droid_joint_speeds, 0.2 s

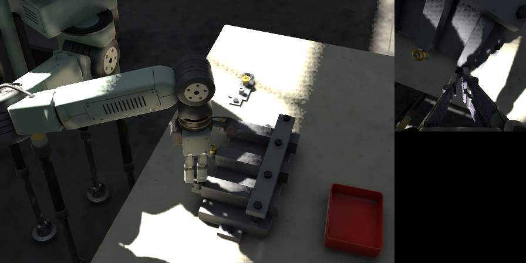R joints 67 105 -71 113 -68 101 0, 640 -53 89, 0 0 -100, 77 -64 0, 8. Torso joints 583. Base. Camera 1134 -553 895, -50 51 -70, 72 70 0

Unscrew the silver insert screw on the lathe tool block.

[0.00, -0.02, 0.01, -0.03, -0.02, 0.00, -2.24, 1.00, -0.001, 0.000, 0.000, 0.00]
